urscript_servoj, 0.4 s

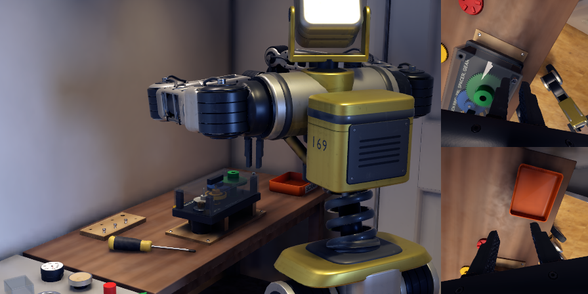R joints 92 22 -89 40 -90 93 -126, 613 -241 187, 0 0 -100, -57 -82 0, 46. L joints 84 1 -86 77 -97 92 -153, 438 -66 146, 1 0 -100, -75 -66 0, 16. Torso joints 378. Base. Camera -1038 776 600, 87 -44 -24, -45 -89 0
servoj([1.6080, 0.3801, -1.5562, 0.7058, -1.5695, 1.6148, -2.2043]) # right
rq_move(149) # right
servoj([1.4723, 0.0201, -1.5015, 1.3454, -1.6867, 1.6122, -2.6730]) # left
rq_move(219) # left
set_torso([0.378])
set_base([0.000, 0.000, 0.0000])

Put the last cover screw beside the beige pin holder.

servoj([1.4459, 0.0212, -1.5232, 1.3431, -1.7076, 1.5837, -2.6728]) # left
set_base([0.000, 0.000, 0.0002])
